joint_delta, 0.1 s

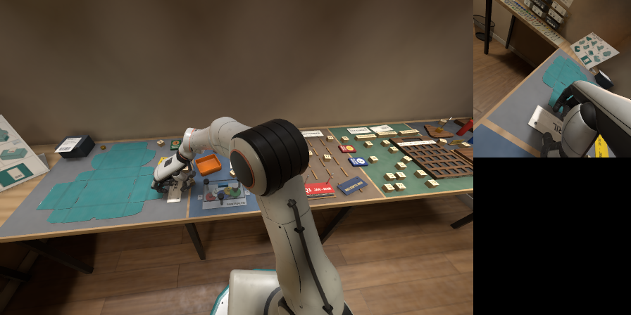R joints -35 29 97 33 55 -109, 475 455 777, -1 0 -100, -15 99 0, 34, tips 22 28 162, 22 105 163, 9 61 105, -14 57 94, -31 55 85. Torso joints 362. Base. Camera 23 161 1433, 72 2 -69, 3 -100 0

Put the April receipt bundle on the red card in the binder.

R501504500505496495500t500500500i500499500m500500500l501501500 B500500500
